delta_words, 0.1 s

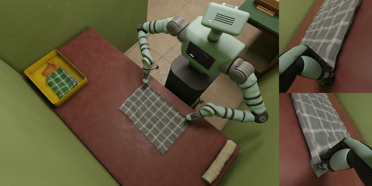R 63 1159 586, 0 100 0, -23 0 -97, 0, tips 12 36 105, 19 42 105, 5 36 104. L 360 1163 306, 0 100 0, 96 0 29, 0, tips 12 -31 106, 15 -43 105, 3 -41 106. Base. Camera 1178, 1 91 40, 100 -1 0

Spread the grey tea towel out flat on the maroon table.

R left 1 tipaway 0t502501498i500503499m499510501 L near 1 tipaway 0t501495497i502500499m501493499 B500500500
